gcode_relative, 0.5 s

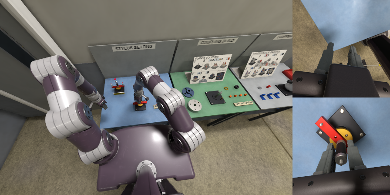R 453 9 967, 0 0 -100, -86 51 0, 28. L 373 298 1081, 1 0 -100, -56 -83 0, 34. Base. Camera 10 -5 1790, 50 -5 -86, -11 -99 0

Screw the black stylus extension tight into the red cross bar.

T1 G91 G1 X-0.1 Y0.3 Z0.0 A0.1 B0.2 C59.9 S27.9
